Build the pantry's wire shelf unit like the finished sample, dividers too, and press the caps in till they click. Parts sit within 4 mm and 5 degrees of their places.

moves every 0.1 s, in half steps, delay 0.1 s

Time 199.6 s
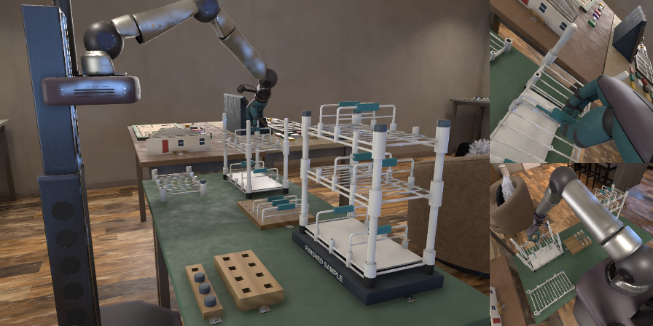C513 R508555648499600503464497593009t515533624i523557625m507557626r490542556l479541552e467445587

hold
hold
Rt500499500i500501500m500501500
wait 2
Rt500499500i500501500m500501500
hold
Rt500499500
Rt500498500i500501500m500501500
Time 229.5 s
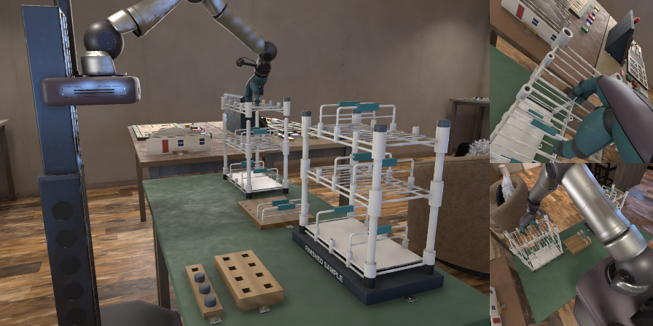C513 R508531648500600500465500594066t514505625i524586626m506586625r490543556l479541552e459429587

hold
Rl501499501
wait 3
R496504496500500498500
R494510495498500496500
R494514495
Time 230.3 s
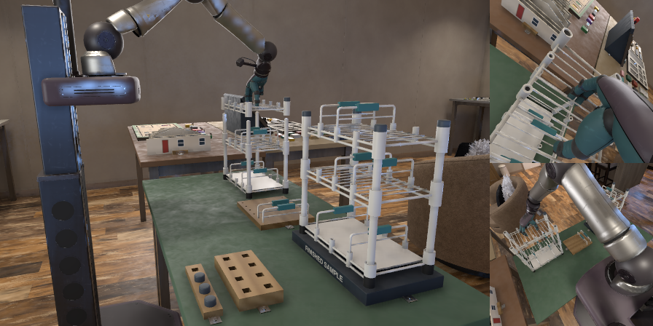C513 R508531648500600500465500594066t514505625i524586626m506586625r490543556l479539553e459429587

R496512498
R498510498
R498510498
R498508498
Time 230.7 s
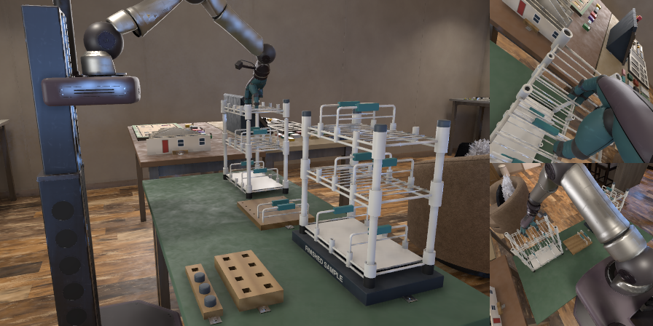C513 R508534648501600499465501594066t514505625i524586626m506586625r490543556l479539553e459429588

R498508498
R498510496
R498512496
R498516496
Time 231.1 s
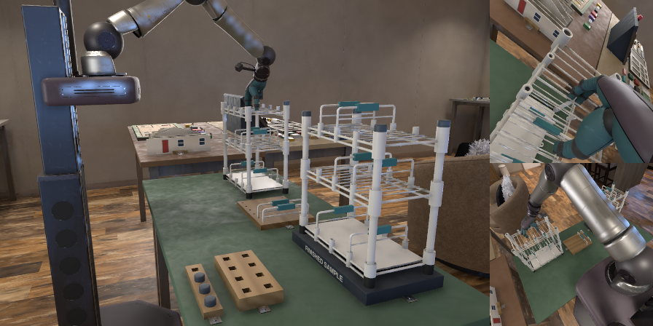C513 R508536648502600499465501594066t514505625i524586626m506586625r490543556l479539553e459431588

R498516498
R498516498
R498512498
R498510498
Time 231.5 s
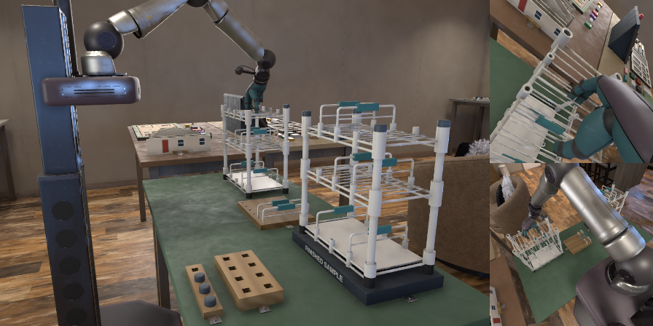C513 R508539648501600499465501594066t514505625i524586626m506586625r490543556l479539553e460432589

R498506498
R498504496
hold
hold
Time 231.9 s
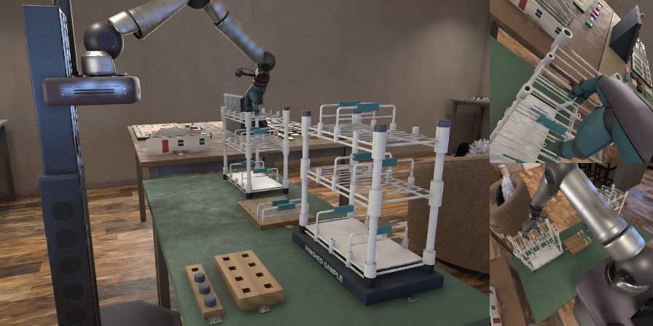C513 R508541648502600499465501594066t514505625i524586626m506586625r490543556l479539553e461433589

R498498498
hold
hold
hold
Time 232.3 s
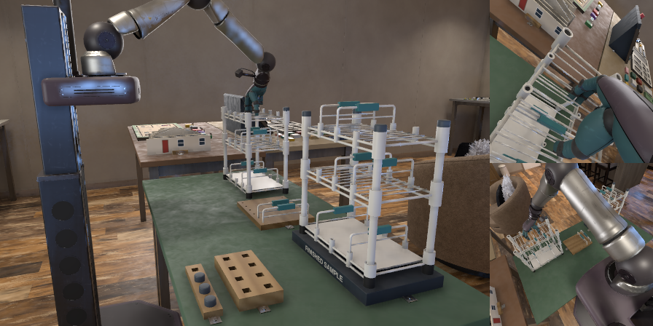C513 R508541648502600499465501594066t514506625i524586626m506586625r490543556l479539553e461434589

Rt500511500i500495500m500494499l500499501
R498498496t500504500i500498500m500498500
Rt500499500i500501500m500501500l500501500
Rt500498500i500503500m500503500l500501499
Ri500502500m500502500
R498500498t500499500l501500500
Rt500501500
R498498498t500501500
R498494498m500501500
R498486498
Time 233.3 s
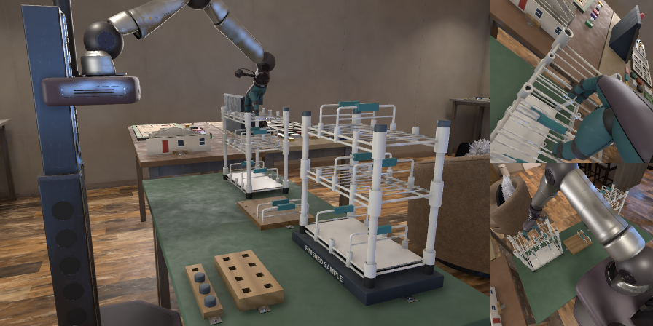C513 R508541648502600499465501594070t514504624i524589626m506589625r490544556l479539553e461434589

R498474498e497488492
R498462498
R498454496
R498462496t501500500i500501500m500501500r500500503l500500503
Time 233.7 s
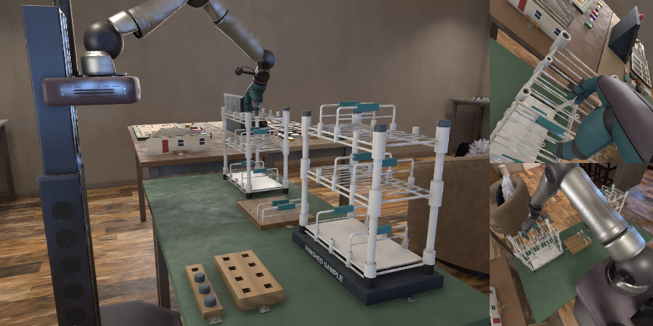C513 R508538648502600499465501594071t514504624i524589626m506590625r490544556l479539553e460432588

Rr500499504
Rr500497507
Rr500498504l500500502
Rr500500502
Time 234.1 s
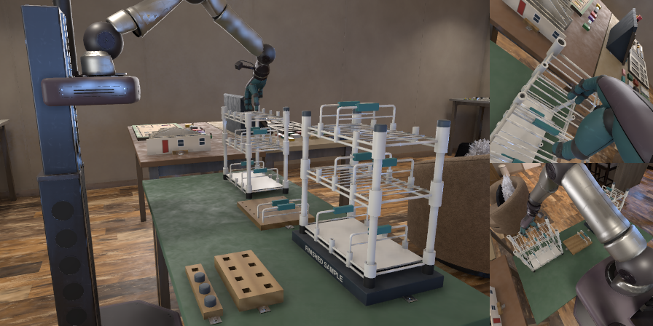C513 R508534648502600499465501594072t515504624i524590626m506590625r490542560l478539556e459429587

Rr500500502l500500502
R498490496502502500500t500512500i500489500m500488500r500499504l501500503
R498474496l501500502
R494456483500506500500t500511500i500490500m500488500
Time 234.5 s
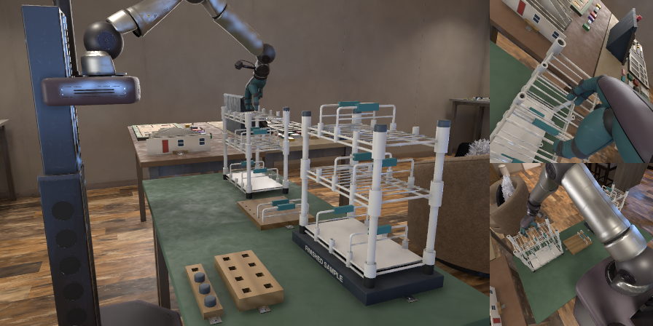C513 R508533648502600499465501594059t515510625i524584626m506584626r490540565l479539559e459429587

R486442464500510500500t500509500i500495500
R473444435500514500500t500502500i500495500m500495500
R460462401500518500500t500502500i500495500m500496500
R453490378500522500500i500498500m500498500e467430430
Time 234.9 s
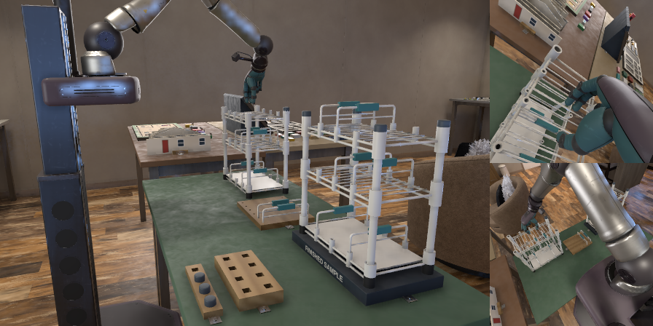C513 R506525642502600500471501596042t515519625i524575626m506574626r490540566l479539560e455422584

R448514366500524500500t500507499i499496499m500496499r500500499l500500499
R446532363500526500500t500502499i500497499m500498499r500500499l500499500
R446542363500526500500t500501500i500499500m500501500r500500501l500500501
R446546365500528502500m500501500r500500501l500500501
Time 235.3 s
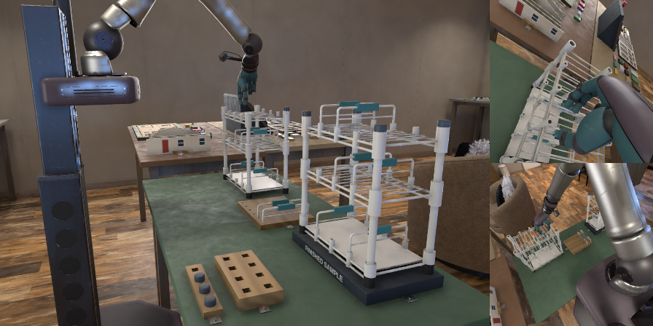C513 R498527622502600500483501599034t515522624i524571625m506571625r490540565l479539559e450412573

R446548365500528502500
R446548365500530502500e500486426
R446548365500532500500e505492420
R448548366500532500500e505498416
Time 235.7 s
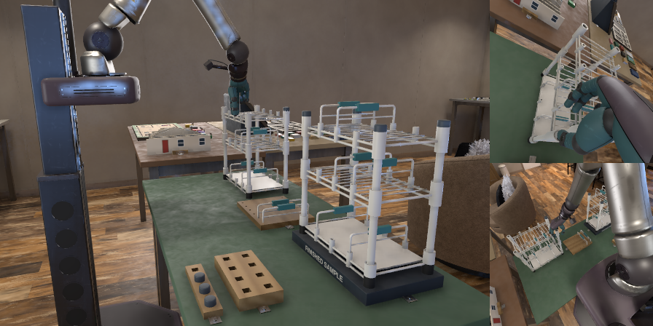C513 R490535601501600500499500600036t515521624i524572625m506572625r490540566l478539560e449408562

R448548366500532500500e507504416
R450548366500532502500e509510414
R452548364500534500500
R456550365500534500500
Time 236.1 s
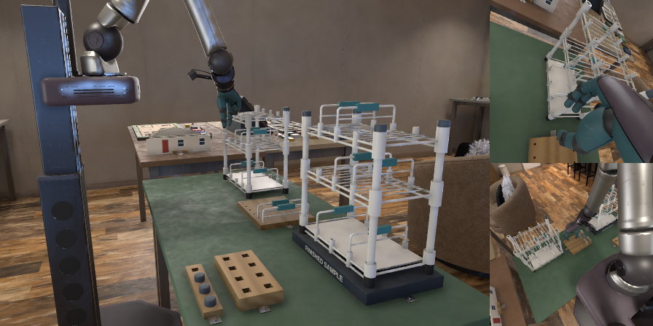C513 R482543580501600500517500599036t515521624i524572625m506572625r490540566l478539560e450408549

R458550363500534500500
R460550363498534502500
R464550363498534502500
R467550362500534500500
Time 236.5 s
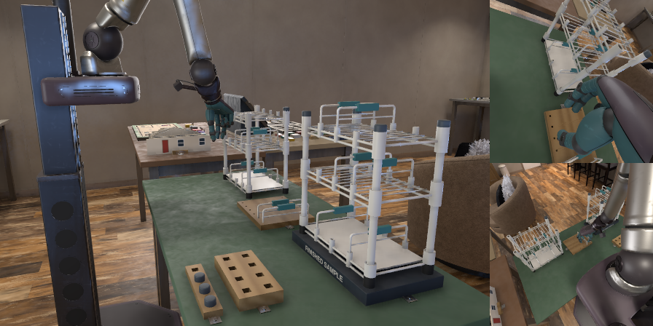C513 R476551558501600500535500594036t515521624i524572625m506572625r490540566l478539560e452412534

R471550362500534500500
R475550359500536500500e496548407
R477548359500536500500e492548409
R481548359500536500500e489550412
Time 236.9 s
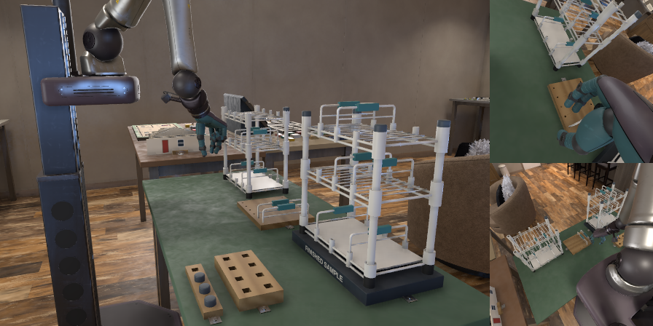C513 R472559536500600500553500585036t515521624i524572625m506572625r490540566l478539560e453419520

R485548360500534500500e489552418
R489550360500534500500
R493550358498534500500
R495548359498532500500
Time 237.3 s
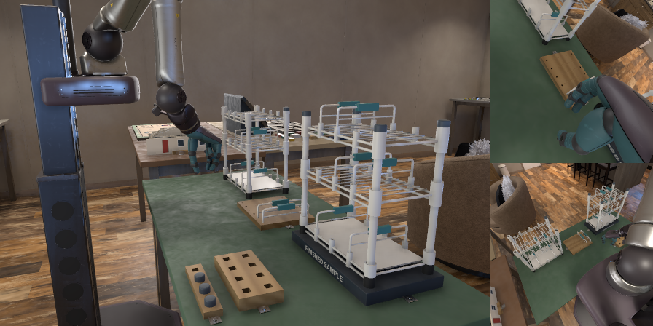C513 R470566514500600500568500573036t515521624i524572625m506572625r490540566l478539560e451427507

R499548359498532500500
R503548360500532500500
R505548360500532500500e482566442
R507548360500530500500
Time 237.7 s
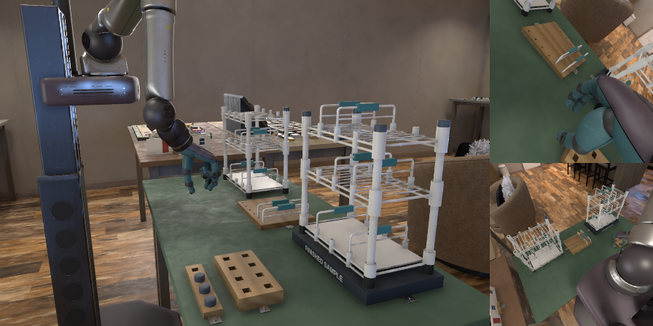C513 R470574491500600500580500560036t515521624i524572625m506572625r490540566l478539560e450437497

R507548360498528500500
R509552362498528500500
R506558366498526498500
R508570374500526498500
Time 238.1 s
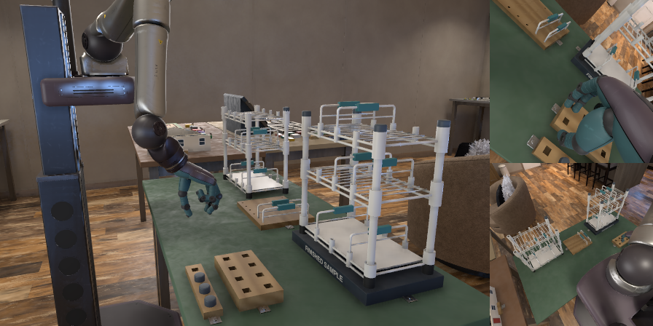C513 R472583469499600500588500547036t515521624i524572625m506572625r490540566l478539560e447449489

R506584384500524498500
R504594404498522500500e474616463
R504598430498520500500
R503590458498516500500
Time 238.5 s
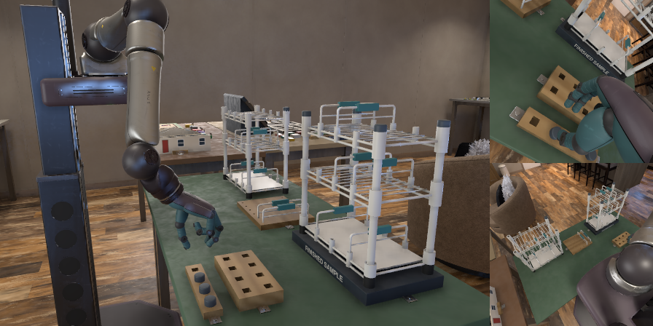C513 R473596451500600501594500535036t515521624i524572625m506572625r490540566l478539560e444466482

R500576480
R501554494
hold
hold
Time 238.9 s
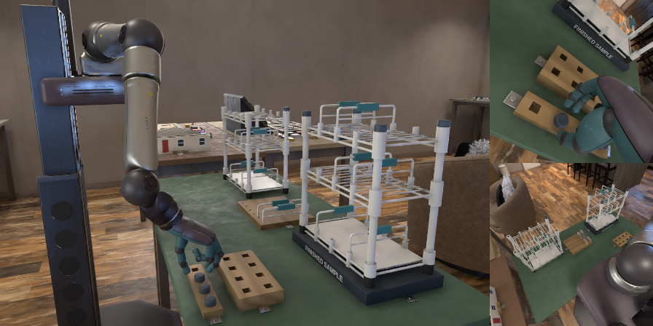C513 R473608447500600501595500530036t515521624i524572625m506572625r490540566l478539560e441480480

hold
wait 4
R500498504
R499500506
hold
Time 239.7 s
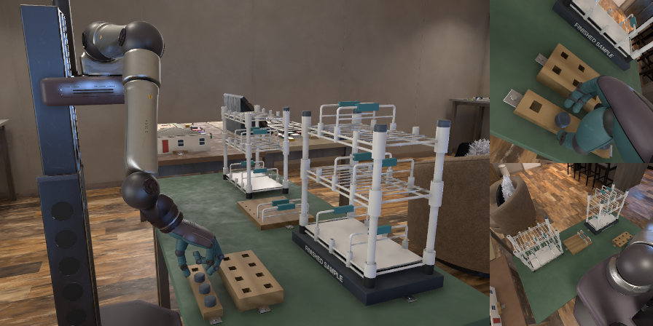C513 R473608447500600500595500530036t515521624i524572625m506572625r490540566l478539560e441481480

hold
hold
R500504502t500505500i500495500m500496500
R500510502
R500514502t500505500i500495500m500496500
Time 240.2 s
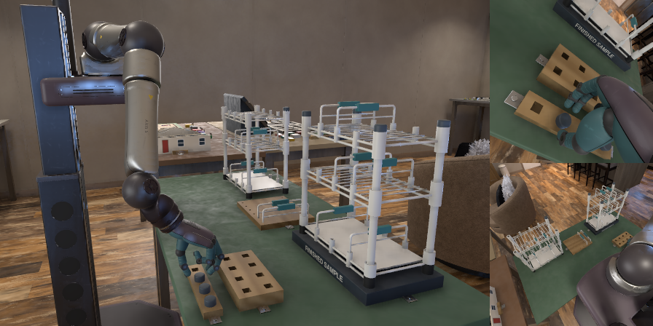C513 R473609448500600500595500530034t515523624i524571626m506571625r490540566l478539560e441481480

R498512500t500504500i500495500m500496500
R498508500t500504500i500495500m500496500
R498506500t500504500i500494500m500496500
Rt500504500i500494500m500496500
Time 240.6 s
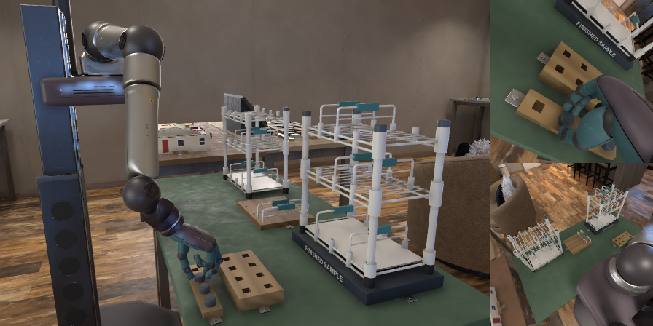C513 R473611447500600500595500530021t515529624i524564626m506565625r490540566l478539560e441484480

Rt500499500i500499500m500498501
Rt501504499i499498499m500499500r500500499l501500499
R498496502t501509497i499496498m500497498r500500497l501500497
R498482502t501513497i499494498m500496498
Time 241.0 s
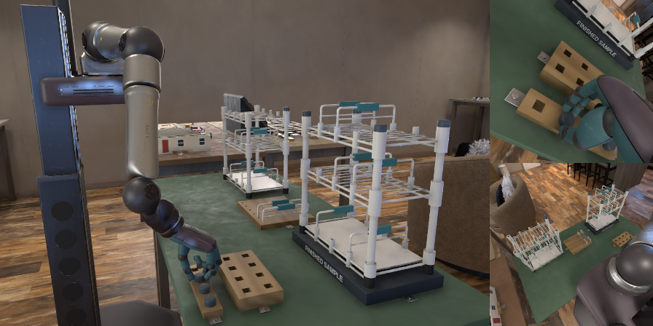C513 R473611447500600500595500530019t515529625i524562626m506564626r490540566l479539560e441484480

R500464504m500496498r500500497l501500497
R502438516500496500500t501511497i499493498m500495498r500500497l501500497
R506418535500494500500r500500497
R511406564500490500500r500500497l500500498e522388518
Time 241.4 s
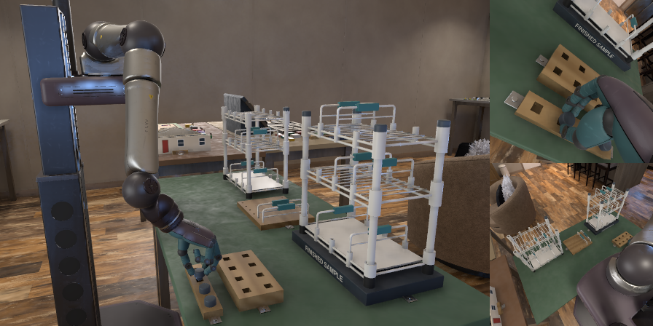C513 R473607448500600500595500530017t515531624i524562626m506564625r490540562l479539556e442480480

R514404592500490500500r500500497l500500498
R518410615500488500500
R519418627500486500500r500501498l500501498
R520426635500484500500
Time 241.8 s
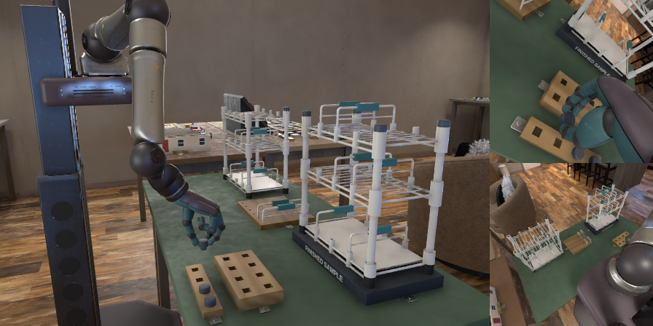C513 R475593460500600500594500535017t515531624i524561625m507564625r490540559l479539553e446462484

R521430637502484500500
R521432639502484500500r499501499l500501499e519414552
R521434639502484500500
R521434639500484500500
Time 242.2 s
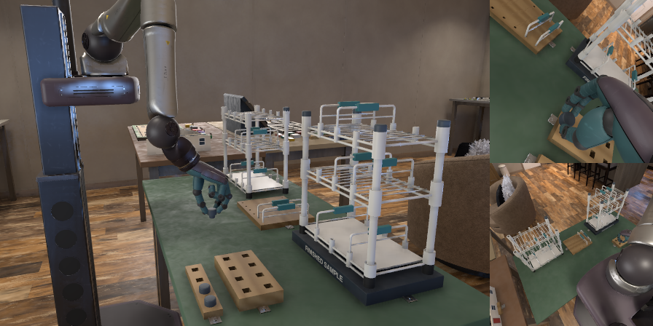C513 R479581481500600500590500543017t515531624i524561625m507564625r490541557l479540552e450446492

R519436639500484500500r500501499l500501499
R519434639500482500500
R519434639502482500500
R519434639502482500500
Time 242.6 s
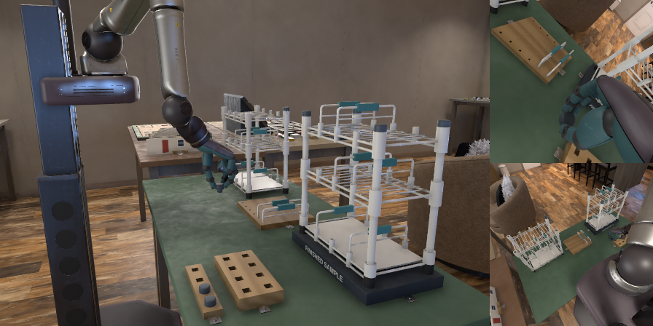C513 R483571503500600499586500550017t515531624i524561625m507564625r490542556l478542551e452434502

R521434639502482500500
R521434639500482500500e494436574
R521434637500480500500
R519434637500480500500
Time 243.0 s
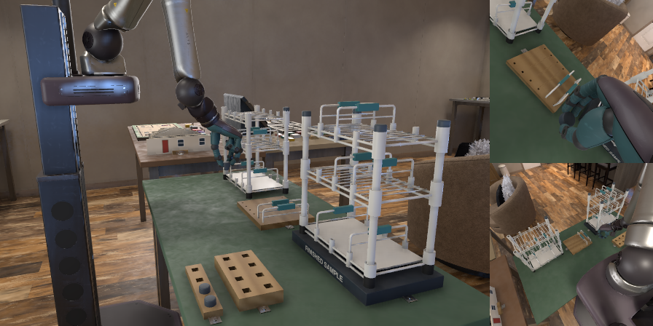C513 R486561524500600500581500559017t515531624i524561625m507564625r490542556l478542551e453423514

R519434637500480500500
R519434639502480500500
R519434637502480500500
R519434637502480500500
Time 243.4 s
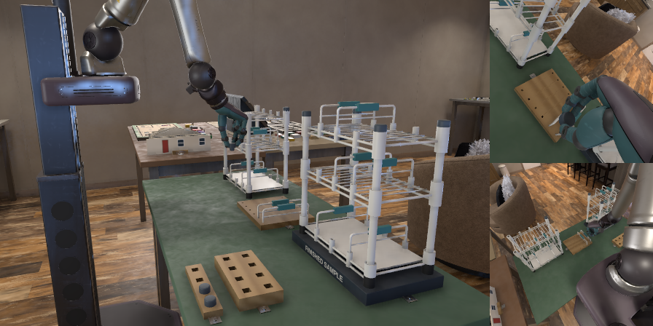C513 R490551546500600500574500567017t515531624i524561625m507564625r490542556l478542551e451414526

R519434637500480500500
R519434637500480500500
R521434637500482498500
R521434637500482498500
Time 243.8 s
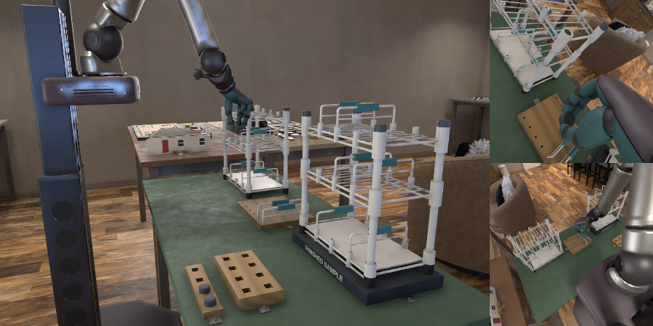C513 R494540568500600500566500575017t515531624i524561625m507564625r490542556l478542551e447407537

R521434637500480498500
R519434637502480500500
R519434637502480500500
R519434637502480500500
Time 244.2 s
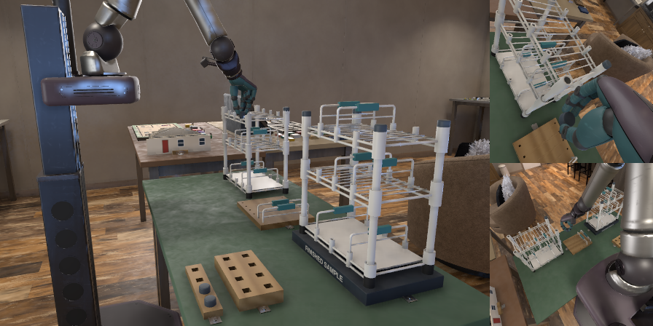C513 R497530589500600500558500582017t515531624i524561625m507564625r490542556l478542551e443402549

R520434635500482500500
R519432637500482500500
R520434635500482500500
R521432637500482500500e486506575
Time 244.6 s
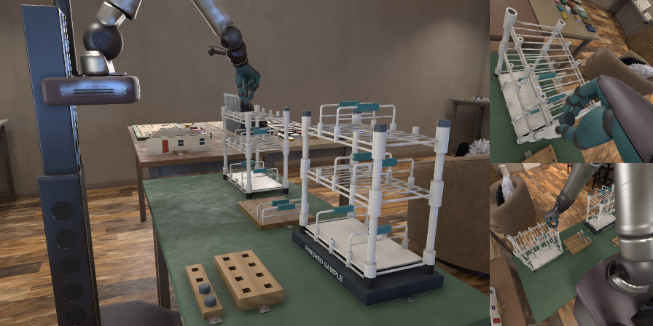C513 R501520611500600500549500587017t515531624i524561625m507564625r490542556l478542551e439401563

R522434635500482500500
R522434635500482500500
R520434635502482498500
R520434635502482498500t502511497m499494497r500501500
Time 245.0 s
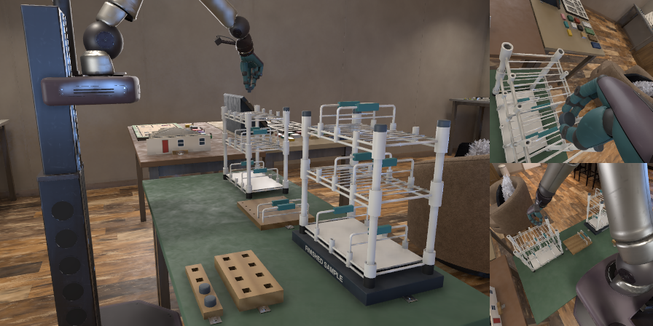C513 R504510633500600500539500592017t515531624i524561625m507564625r490542556l478542551e437402575

R520434635502482498500
R520434633500484500500e511542568
R520436635500484500500e519550568
R521450637500484500500
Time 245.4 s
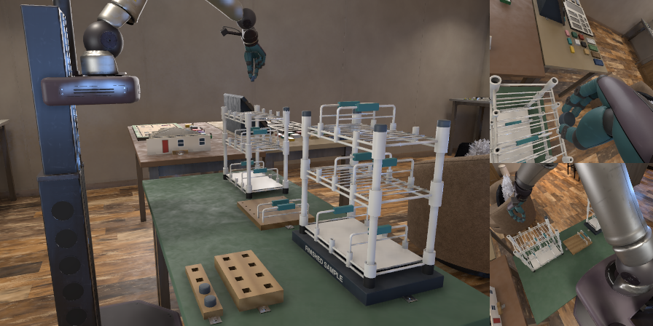C513 R508500655500600500530500595017t516530624i524561625m506563624r490543556l478542551e437406586

R521472637500486500500
R520516629502486498500e535598590
R516558614502486498500
R513598586502486498500
